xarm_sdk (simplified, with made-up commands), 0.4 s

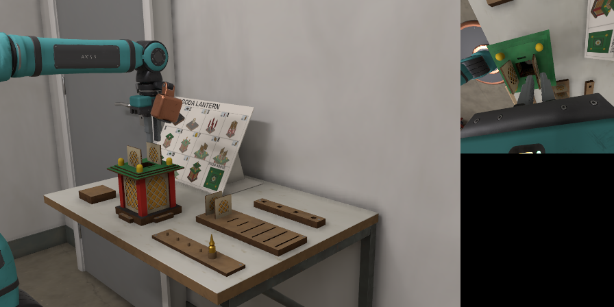R 487 117 217, 0 0 -100, 97 23 0, 15. Camera 22 -1142 502, 48 84 -25, 87 -50 -2
arm.set_servo_cartesian([487.0, 116.8, 217.1, -179.9, 0.0, 103.1])
arm.set_gripper_position(114)

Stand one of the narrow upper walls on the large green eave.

arm.set_servo_cartesian([513.5, 81.6, 224.9, -179.8, 0.0, 125.0])
